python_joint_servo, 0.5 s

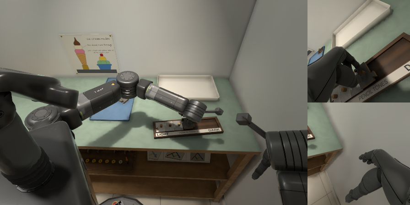R joints 92 48 -58 103 -116 95 -134, 544 -234 236, 0 0 -100, 100 0 0, 96, tips 15 -12 123, 21 106 124, 4 106 125, -13 107 122, -28 104 102. L joints 92 16 -92 81 51 -107 117, 581 122 58, 3 6 -100, -54 -84 -6, 3, tips 16 -33 125, 16 -56 126, 7 -45 65, -10 -42 58, -22 -41 53. Torso joints 234. Base. Camera 165 -251 693, 37 63 -69, 85 -53 -3
right.servo_j([1.602, 0.833, -1.017, 1.793, -2.018, 1.657, -2.333])
right.gripper.move(0.096)
right.move_thumb(0.015, -0.012, 0.123)
right.move_index(0.021, 0.106, 0.124)
right.move_middle(0.004, 0.106, 0.125)
right.move_ring(-0.013, 0.107, 0.122)
right.move_little(-0.028, 0.104, 0.102)
left.servo_j([1.598, 0.286, -1.604, 1.412, 0.898, -1.876, 2.044])
left.gripper.move(0.003)
left.move_thumb(0.016, -0.033, 0.125)
left.move_index(0.016, -0.056, 0.126)
left.move_middle(0.007, -0.045, 0.065)
left.move_ring(-0.010, -0.042, 0.058)
left.move_little(-0.022, -0.041, 0.053)
torso.move(0.234)
base.move(0.000, 0.000, 0.000)

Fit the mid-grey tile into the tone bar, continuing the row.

right.servo_j([1.605, 0.832, -1.015, 1.793, -2.016, 1.660, -2.333])
left.servo_j([1.613, 0.288, -1.645, 1.420, 0.919, -1.841, 2.043])
left.gripper.move(0.000)
left.move_thumb(0.015, -0.041, 0.123)
left.move_index(0.017, -0.049, 0.124)
left.move_middle(0.007, -0.044, 0.066)
left.move_ring(-0.010, -0.041, 0.059)
left.move_little(-0.021, -0.041, 0.053)
torso.move(0.233)
